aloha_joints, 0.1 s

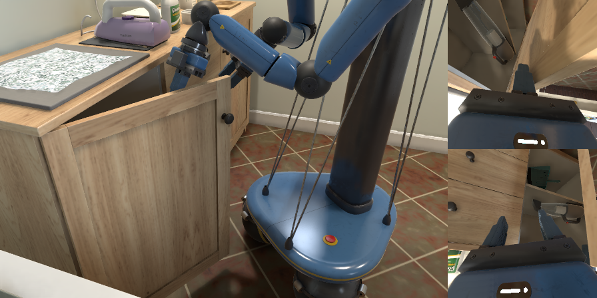R joints -38 -38 145 -40 -92 46, 296 -227 290, 55 -38 -75, 33 92 -23, 66. L joints -47 23 98 -28 -104 64, 510 -91 327, 49 14 -86, -44 89 -11, 0. Torso joints 487. Camera 764 772 702, -36 -78 -52, -91 42 0
[-0.812, 0.396, 1.719, -0.483, -1.814, 1.115, 0.00, -0.666, -0.667, 2.536, -0.692, -1.605, 0.808, 0.70, 0.487]

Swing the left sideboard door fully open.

[-0.809, 0.352, 1.773, -0.528, -1.834, 1.066, 0.00, -0.665, -0.668, 2.535, -0.691, -1.604, 0.809, 0.70, 0.487]
